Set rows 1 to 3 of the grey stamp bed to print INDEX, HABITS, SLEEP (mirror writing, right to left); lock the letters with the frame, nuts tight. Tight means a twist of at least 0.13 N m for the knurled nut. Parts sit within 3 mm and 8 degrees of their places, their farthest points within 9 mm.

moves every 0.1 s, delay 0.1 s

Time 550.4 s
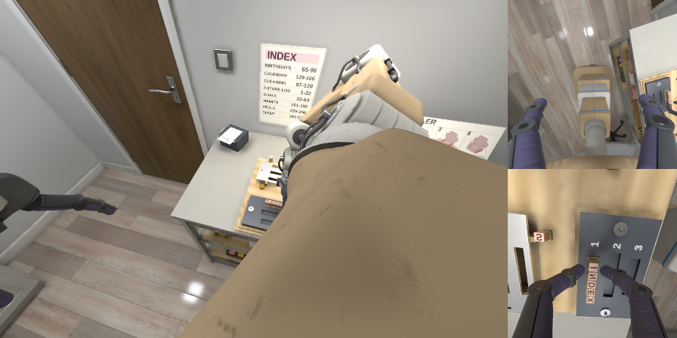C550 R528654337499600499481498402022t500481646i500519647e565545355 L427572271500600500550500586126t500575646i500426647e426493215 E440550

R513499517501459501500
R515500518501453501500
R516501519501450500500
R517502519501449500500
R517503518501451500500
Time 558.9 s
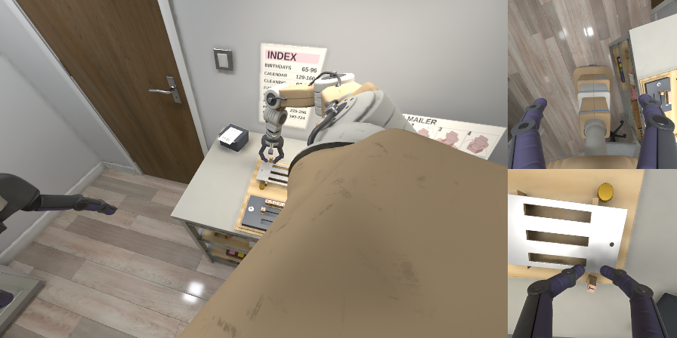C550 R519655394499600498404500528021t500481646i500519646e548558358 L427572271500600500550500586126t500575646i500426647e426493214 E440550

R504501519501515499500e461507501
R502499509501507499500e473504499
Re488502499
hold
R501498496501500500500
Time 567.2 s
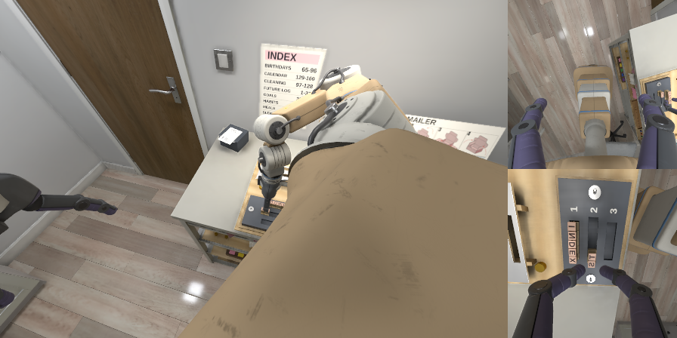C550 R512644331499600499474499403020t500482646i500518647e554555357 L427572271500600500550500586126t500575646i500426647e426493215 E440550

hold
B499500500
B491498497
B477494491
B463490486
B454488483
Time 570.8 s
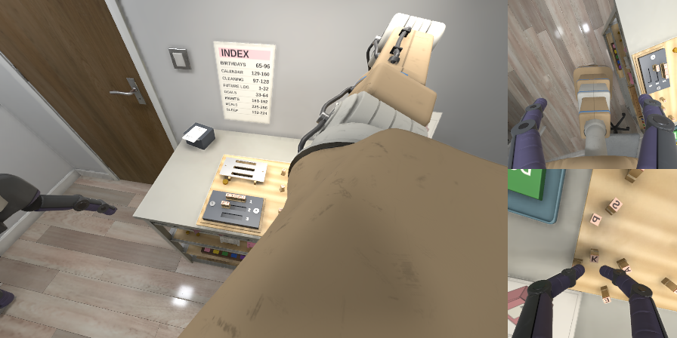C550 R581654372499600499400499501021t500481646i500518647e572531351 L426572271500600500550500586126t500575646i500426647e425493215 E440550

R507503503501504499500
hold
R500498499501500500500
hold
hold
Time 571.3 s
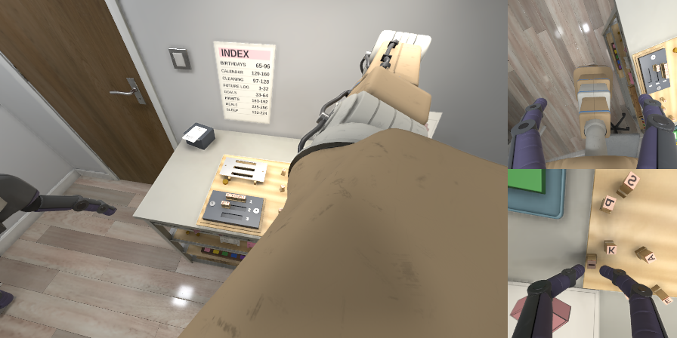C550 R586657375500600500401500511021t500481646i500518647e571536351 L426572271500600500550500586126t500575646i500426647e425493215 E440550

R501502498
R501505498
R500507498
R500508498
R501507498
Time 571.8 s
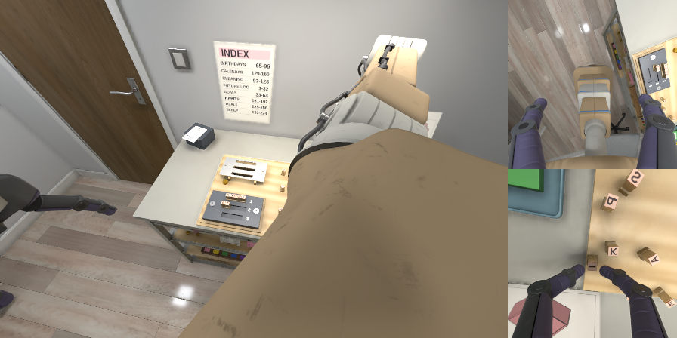C550 R586659375500600500401500511021t500481646i500518647e571538352 L426572271500600500550500586126t500575646i500426647e425493215 E440550

R501504499
hold
R500499498
hold
hold
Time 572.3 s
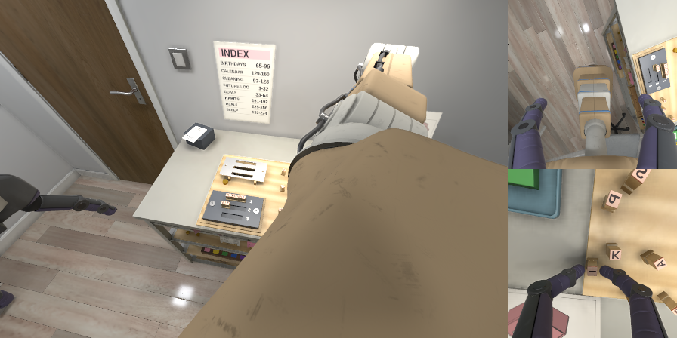C550 R586662375500600500401500511021t500481646i500518647e570541352 L426572271500600500550500586126t500575646i500426647e425493215 E440550

R501499500t500505500i500495500
hold
R500499499t500505500i500495500
R500497498t500505500i500495500
R500492498t500502499i500497499
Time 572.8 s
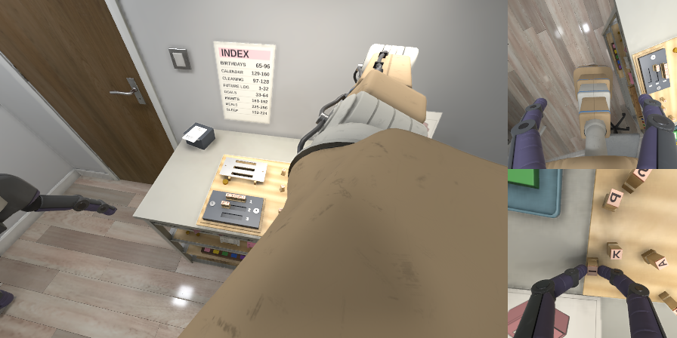C550 R586662375500600500401500511013t500485646i500514647e570541352 L426572271500600500550500586126t500575646i500426647e425493215 E440550

R499484499t500506497i500489495
R495472497500499500500t500510495i500482492
R489464494500496500500t500513494i500481491
R474469489500489500500e507469492
R458480484500483500500
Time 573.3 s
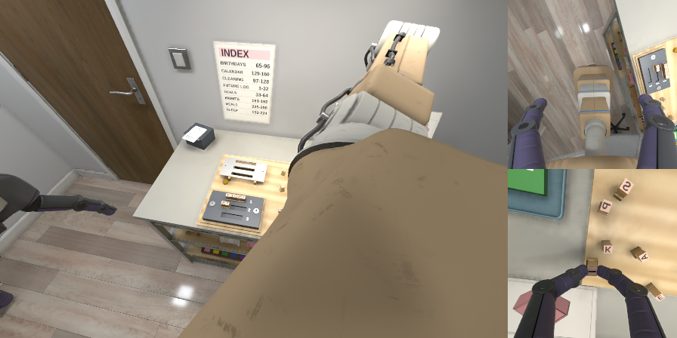C550 R584652374500600500400500508009t500487645i500512646e572530350 L426572271500600500550500586126t500575646i500426647e425493214 E440550

R448491481500479500500t500512495
R446497479499478500500
R443499478499477500500
R442499478500477501500
R443499478500478501500
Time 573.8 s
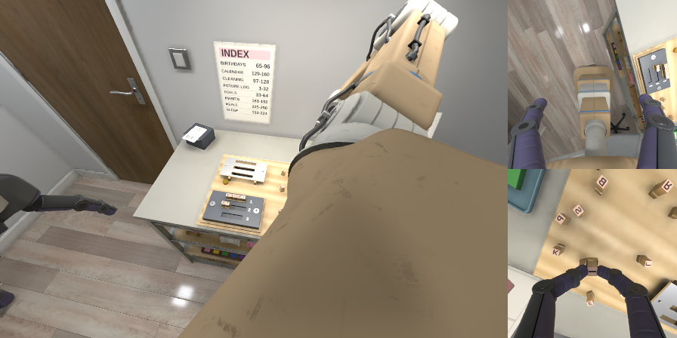C550 R556647365501600500405501470009t500487645i500512646e572525350 L426572271500600500550500586126t500575646i500426647e426493215 E440550

R443498478499477500500
R443498479499477500500
R443499479500477500500
R444499478500478500500
R444499478500478500500
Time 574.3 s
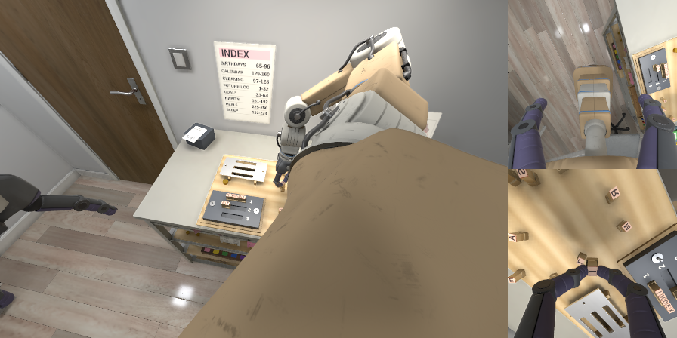C550 R522647353500600500429500430009t500487645i500512646e562545356 L427572271500600500550500586126t500575646i500426647e426493215 E440550

R443499478500477500500
R443499478500477499500e445537506
R444499478501478499500e439520506
R446500479501478500500e437508503
R456508483500482500500e447504499
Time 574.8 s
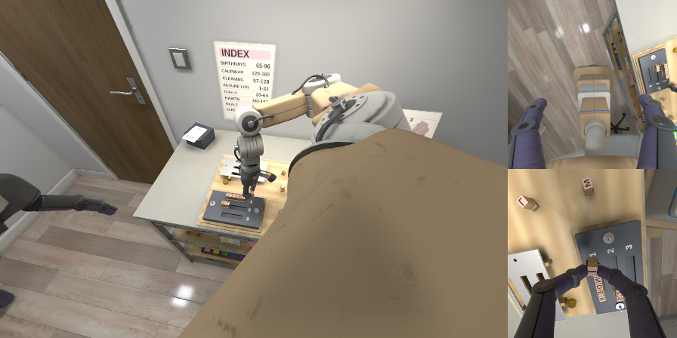C550 R493647343500600500461500408009t500487645i500512646e540560359 L427572271500600500550500586126t500575646i500426647e426493215 E440550

R466515487500486500500e459504496
R483515493501493500500e477506495
R494511496501497501500e491505497
R500506498
hold
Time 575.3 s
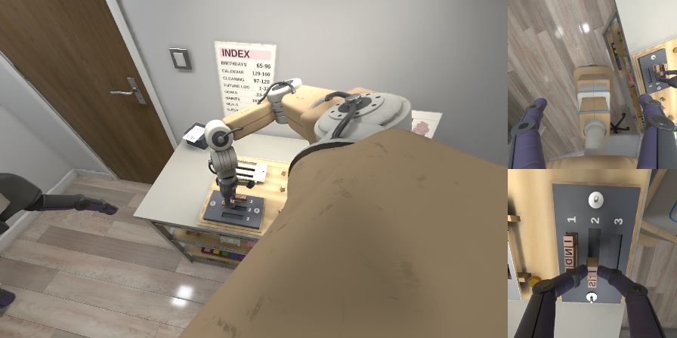C550 R479654338500600501482501402009t500487645i500512646e522562358 L427572271500600500550500586126t500575646i500426647e427493215 E440550

hold
hold
R500499498499500500500
R500500498498499501500
R500502499
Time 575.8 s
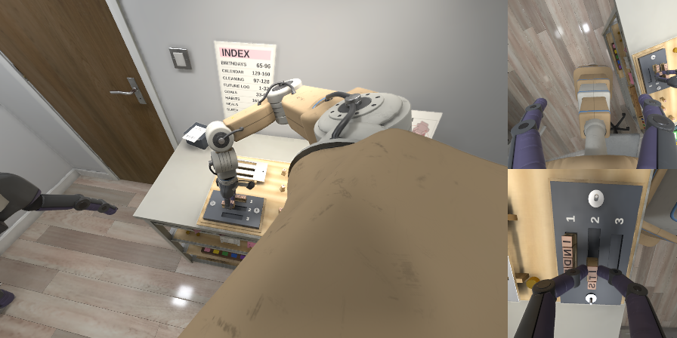C550 R478655338500600499482499402009t500487645i500512646e523563358 L427572271500600500550500586126t500575646i500426647e427493215 E440550

R500503499499500500500
R500504499
R499504499
R499502499
R499501499
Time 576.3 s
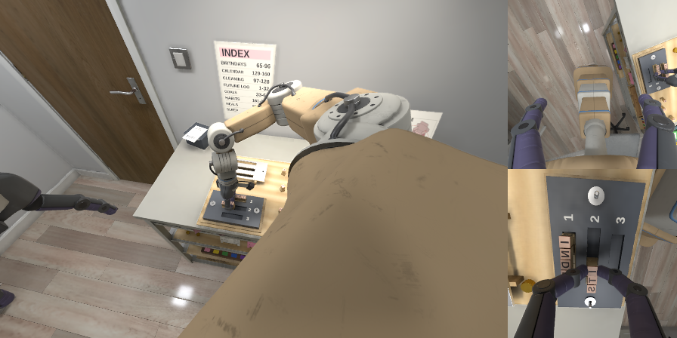C550 R478657338499600498483498402009t500487645i500512646e522564357 L427572271500600500550500586126t500575646i500426647e427493215 E440550

hold
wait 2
Rt500506498i500490496
Rt500499500i500499500
Rt500498500i500502500
Rt500496500i500504500
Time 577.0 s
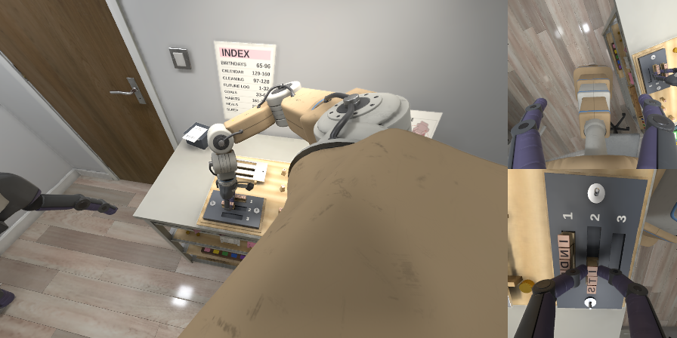C550 R478658338499600498482498402010t500486646i500513646e522564357 L427572271500600500550500586126t500575646i500426647e427493215 E440550

hold
hold
Ri500502500
Rt500499500i500502500
R500495498
R500489498
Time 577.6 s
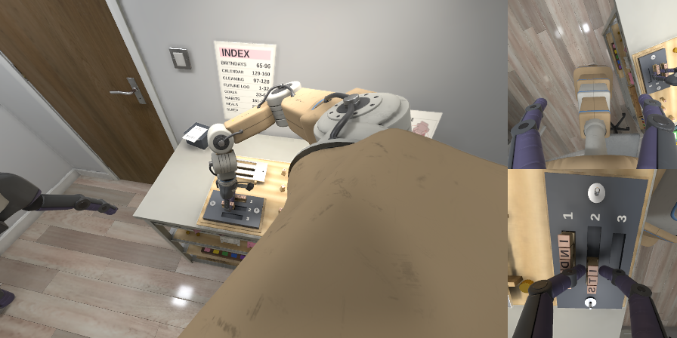C550 R478658338499600498482498402018t500482646i500517646e522564357 L427572271500600500550500586126t500575646i500426647e427493215 E440550

R503485500500503500500
R508486504500507500500
R518490510500518500500
R532495518500534499500
R544498523500546499500
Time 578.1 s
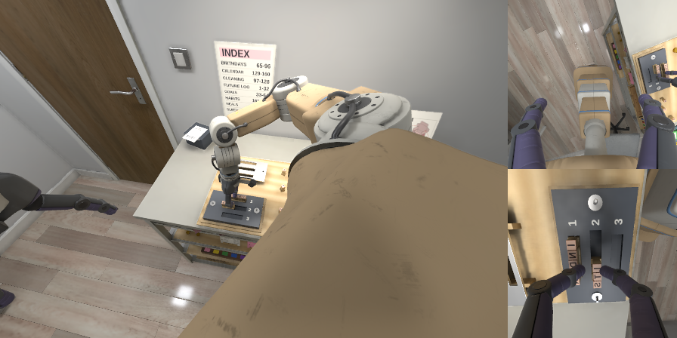C550 R481653340499600498469498405020t500482646i500518646e527561359 L427572271500600500550500586126t500575646i500426647e427493215 E440550

R549498522500551499500
R549498518500553499500
R548498514500553499500
R550499509500554499500
R550498505500554499500
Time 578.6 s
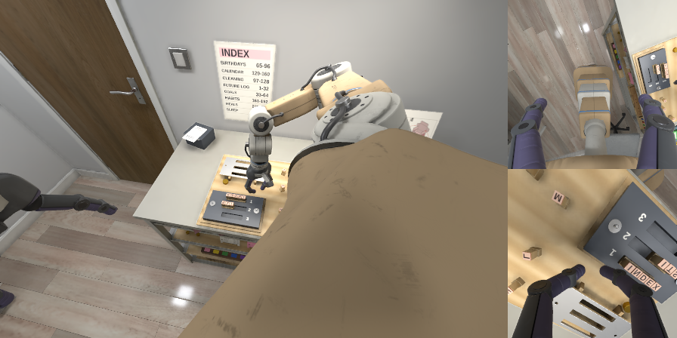C550 R507652352500600499405499469020t500482646i500518646e551553359 L427572271500600500550500586126t500575646i500426647e426493215 E440550

R549498500500553500500
R549498496500554500500
R549499491500553499500
R549500486500554499500
R548502481500554500500
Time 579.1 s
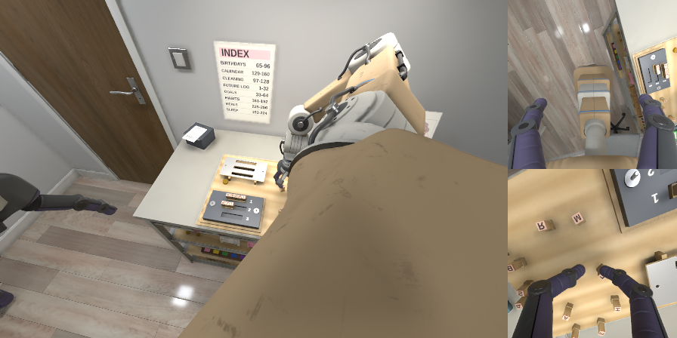C550 R536653351500600499431501572020t500482646i500518646e569536353 L427572271500600500550500586126t500575646i500426647e426493215 E440550

R549504477501554500500e514484491
R547506475501551500500e510492493
R545506471500551500500e507497495
R535504475500540500500
R522502482501526500500
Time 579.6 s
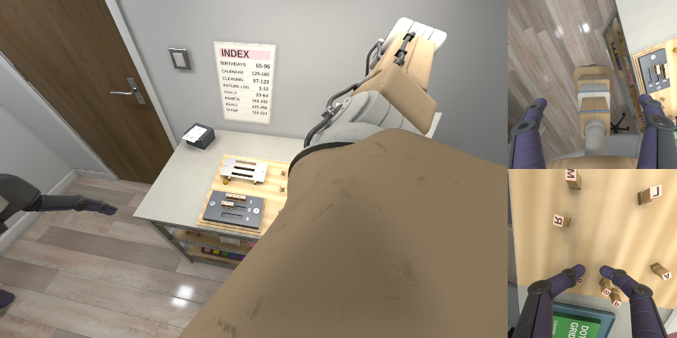C550 R559656339500600500513500599020t500482646i500518646e574532350 L427572271500600500550500586126t500575646i500426647e426493215 E440550

R510501490500512500500
R503500495
hold
R500499499
hold
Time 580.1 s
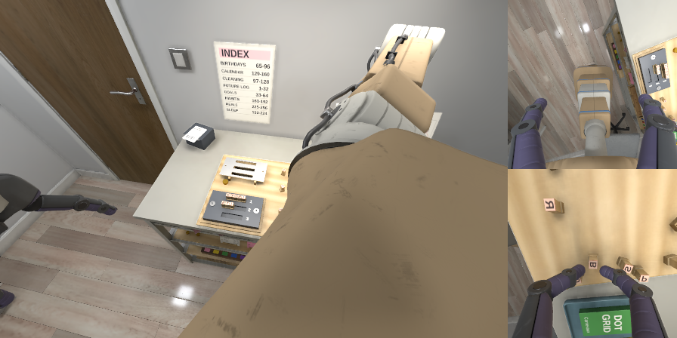C550 R565657335500600500537500593020t500482646i500518646e574533350 L426572271500600500550500586126t500575646i500426647e426493215 E440550

hold
R500502499
R501505499
R501507499501500500500
R500509499
R500507499
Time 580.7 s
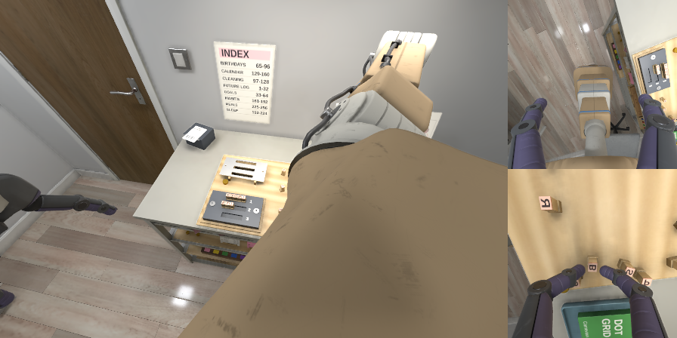C550 R565660335500600500537500593020t500482646i500518646e573535350 L426572271500600500550500586126t500575646i500426647e426493215 E440550

R501504498
R501501498
hold
R500499499
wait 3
Rt500504500i500495500
R500500499
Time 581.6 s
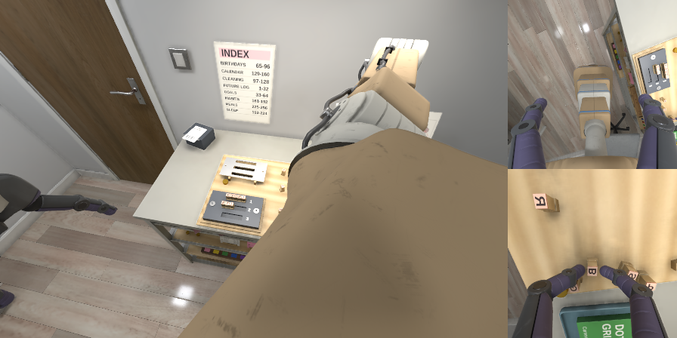C550 R565662335500600500537500593020t500482646i500518646e572538351 L426572271500600500550500586126t500575646i500426647e426493215 E440550

Rt500504500
R500498499t500504500i500495500
R497492501500496500500t500499500i500499500
R491484505500489500500t500504498i500492497
R479472513500475500500t500509496i500485493
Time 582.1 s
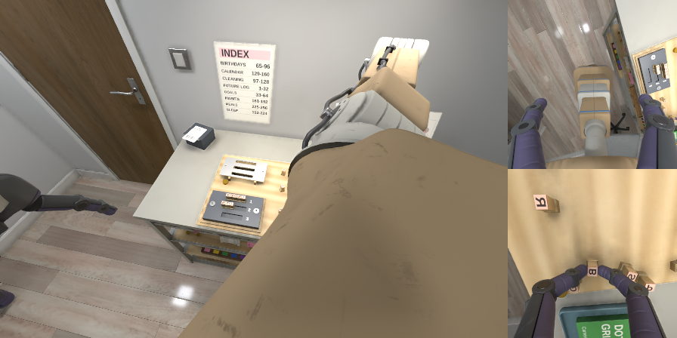C550 R565662335500600500535500594012t500486646i500514647e572537351 L426572271500600500550500586126t500575646i500426647e426493215 E440550

R468465521500463501500t500513494i500482491
R462470522500455500500t500512495i500483492
R459481521500451499500t500512495
R457491518500449500500
R456496515500449500500
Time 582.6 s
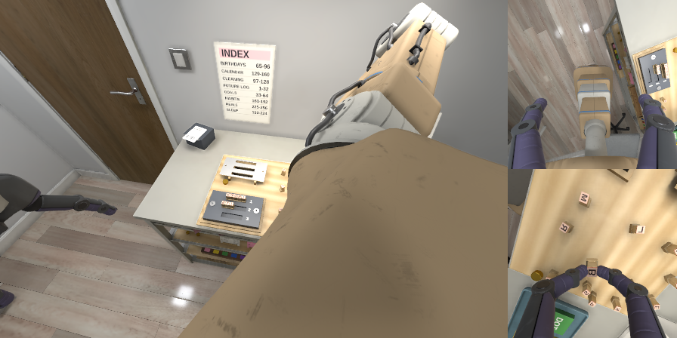C550 R547648346500600500466500594009t500487645i500512646e574528349 L426572271500600500550500586126t500575646i500426647e426493215 E440550

R456498510500449500500
R456499506500448500500
R457499502501449500500
R457499498501450500500
R457499494500450500500
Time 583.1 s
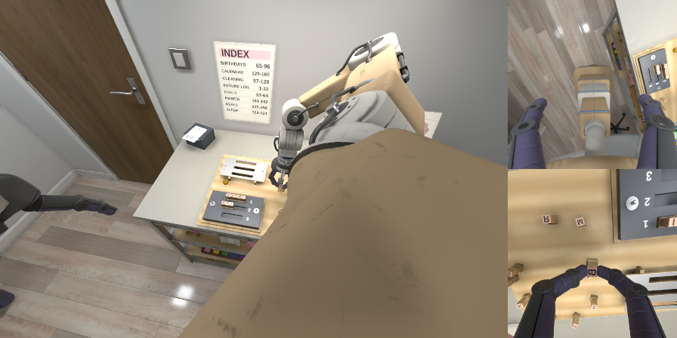C550 R523647351499600500403499524009t500487645i500512646e565541355 L427572271500600500550500586126t500575646i500426647e426493215 E440550

R456498490500449500500
R456498487501449500500e460525507
R456498483501450500500e456521506
R457498479501450500500e451515504
R459500476500452500500e447506502
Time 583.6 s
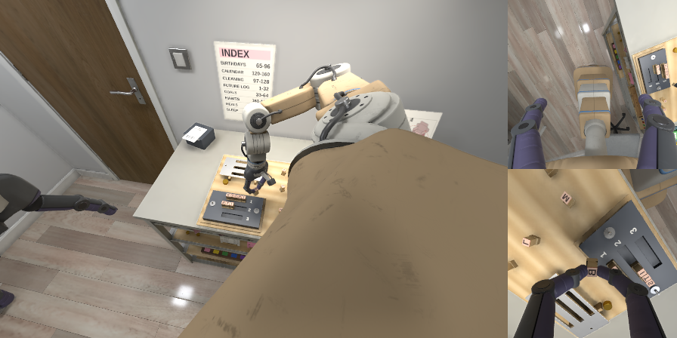C550 R499647346499600500425499434009t500487645i500512646e545555359 L427572271500600500550500586126t500575646i500426647e426493215 E440550

R465507478501459500500e453503500
R474513482501470500500e465508496
R487515489500484500500e481510495
R496514495500494500500
R500508498
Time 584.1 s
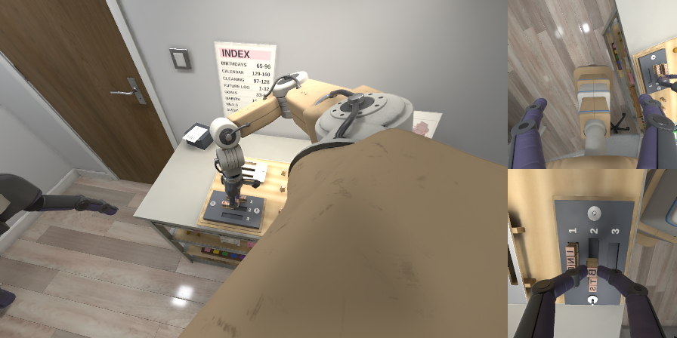C550 R483653337500600500481500402009t500487645i500512646e525560359 L427572271500600500550500586126t500575646i500426647e427493215 E440550

hold
hold
hold
R500499498499500501500
R500500498499499502500
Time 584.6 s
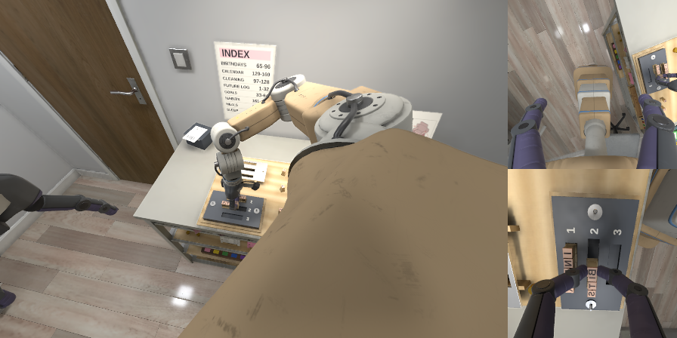C550 R482655337500600500481500402009t500487645i500512646e525561359 L427572271500600500550500586126t500575646i500426647e426493215 E440550

R501502498
R500504498
R500504499
R500503499
R499502499
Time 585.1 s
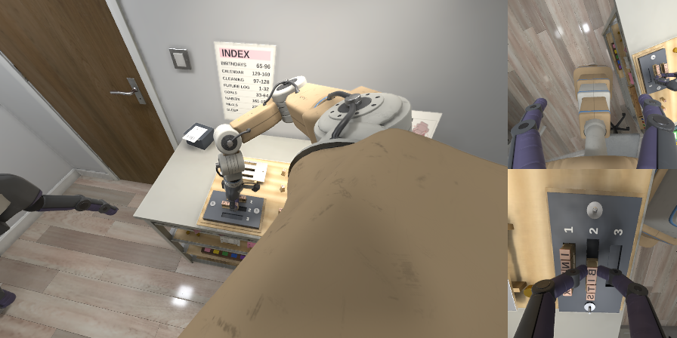C550 R482657337498600499482499402009t500487645i500512646e525562358 L427572271500600500550500586126t500575646i500426647e426493215 E440550

R498501499
R499500499
hold
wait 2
Rt500509496i500486494
Rt500504499i500495498
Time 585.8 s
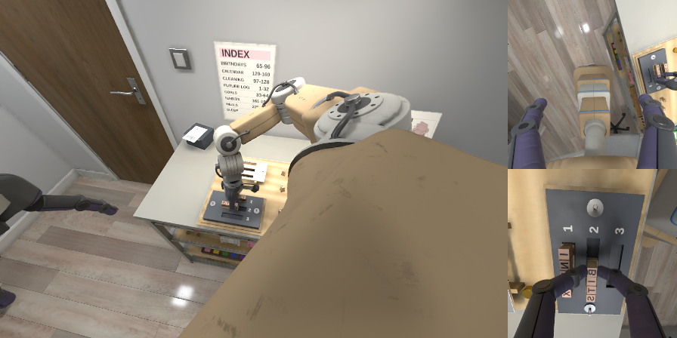C550 R482658337498600499482499402009t500487645i500512646e525563358 L427572271500600500550500586126t500575646i500426647e426493215 E440550

Rt500499500i500501500
Rt500497500i500503500
Rt500497500
hold
Ri500502500
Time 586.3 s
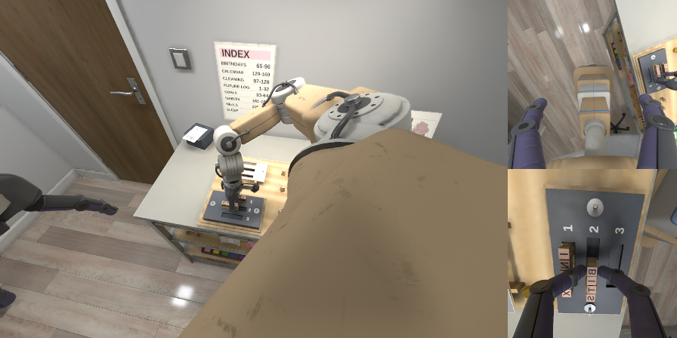C550 R482658337498600499482499402015t500484645i500515646e525563358 L427572271500600500550500586126t500575646i500426647e426493215 E440550

R501493499t500499500i500502500
R503486500500501500500i500503501
R513482504500504500500t500498501
R526483510500507499500
R540488517500511499500
